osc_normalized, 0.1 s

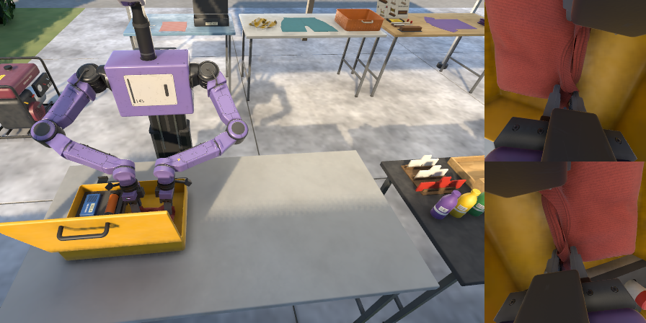R 490 -89 34, 24 6 -97, 97 -2 24, 21. L 494 40 34, 24 -7 -97, -97 2 -24, 21. Base. Camera 1203 246 999, -71 11 -70, 12 99 3

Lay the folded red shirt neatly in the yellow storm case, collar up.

[-0.009, 0.002, -0.003, -0.005, 0.023, 0.000, -0.01, -0.009, 0.001, -0.003, 0.002, 0.023, 0.000, 0.39, 0.000, 0.000, 0.000]
